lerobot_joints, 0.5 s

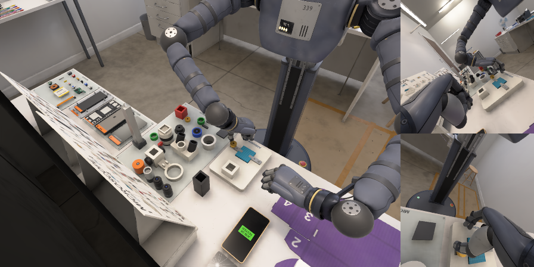R joints 74 21 -103 85 116 -70 -97, 403 -22 45, -2 1 -100, -88 48 2, 41, tips 26 17 125, 23 72 125, 7 72 125, -10 40 66, -22 39 60. L joints 59 36 -61 55 131 -86 -95, 571 165 147, -11 -49 -87, 18 85 -50, 0, tips 21 -44 80, 18 -47 124, 6 -44 74, -10 -40 66, -22 -39 60. Torso joints 742. Base. Camera 942 233 754, -50 -42 -75, -60 80 -5
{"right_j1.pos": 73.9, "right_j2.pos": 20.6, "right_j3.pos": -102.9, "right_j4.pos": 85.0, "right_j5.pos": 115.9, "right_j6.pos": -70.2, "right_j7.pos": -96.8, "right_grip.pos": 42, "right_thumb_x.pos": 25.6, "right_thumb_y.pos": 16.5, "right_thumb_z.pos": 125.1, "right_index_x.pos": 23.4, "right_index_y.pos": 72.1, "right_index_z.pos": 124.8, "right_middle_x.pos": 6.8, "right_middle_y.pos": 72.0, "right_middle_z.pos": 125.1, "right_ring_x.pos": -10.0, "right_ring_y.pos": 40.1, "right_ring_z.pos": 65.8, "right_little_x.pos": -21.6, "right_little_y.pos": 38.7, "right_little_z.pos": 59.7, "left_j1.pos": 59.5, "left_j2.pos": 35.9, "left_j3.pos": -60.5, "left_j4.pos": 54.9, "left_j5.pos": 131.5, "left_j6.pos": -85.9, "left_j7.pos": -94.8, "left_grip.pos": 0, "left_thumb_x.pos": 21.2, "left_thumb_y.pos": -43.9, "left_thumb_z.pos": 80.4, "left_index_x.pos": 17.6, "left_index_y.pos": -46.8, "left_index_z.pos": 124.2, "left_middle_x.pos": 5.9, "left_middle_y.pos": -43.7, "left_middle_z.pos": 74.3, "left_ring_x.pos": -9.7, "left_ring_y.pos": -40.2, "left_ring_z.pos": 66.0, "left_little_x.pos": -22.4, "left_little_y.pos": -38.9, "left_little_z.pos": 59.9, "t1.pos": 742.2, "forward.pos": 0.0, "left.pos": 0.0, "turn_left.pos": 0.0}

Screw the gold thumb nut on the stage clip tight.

{"right_j1.pos": 73.5, "right_j2.pos": 17.8, "right_j3.pos": -101.6, "right_j4.pos": 78.7, "right_j5.pos": 116.8, "right_j6.pos": -72.8, "right_j7.pos": -99.7, "right_grip.pos": 30, "right_thumb_x.pos": 8.8, "right_thumb_y.pos": 28.8, "right_thumb_z.pos": 123.0, "right_index_x.pos": 23.3, "right_index_y.pos": 72.0, "right_index_z.pos": 124.7, "right_middle_x.pos": 6.7, "right_middle_y.pos": 72.1, "right_middle_z.pos": 125.1, "right_ring_x.pos": -10.0, "right_ring_y.pos": 40.0, "right_ring_z.pos": 65.7, "right_little_x.pos": -21.4, "right_little_y.pos": 38.6, "right_little_z.pos": 59.8, "left_j1.pos": 59.7, "left_j2.pos": 35.5, "left_j3.pos": -60.5, "left_j4.pos": 53.5, "left_j5.pos": 131.6, "left_j6.pos": -86.7, "left_j7.pos": -95.5, "left_grip.pos": 0, "left_thumb_x.pos": 21.7, "left_thumb_y.pos": -44.6, "left_thumb_z.pos": 81.1, "left_index_x.pos": 17.4, "left_index_y.pos": -48.1, "left_index_z.pos": 125.0, "left_middle_x.pos": 5.9, "left_middle_y.pos": -43.4, "left_middle_z.pos": 74.2, "left_ring_x.pos": -9.8, "left_ring_y.pos": -40.3, "left_ring_z.pos": 66.2, "left_little_x.pos": -22.2, "left_little_y.pos": -39.0, "left_little_z.pos": 60.5, "t1.pos": 742.1, "forward.pos": 0.0, "left.pos": 0.0, "turn_left.pos": 0.0}
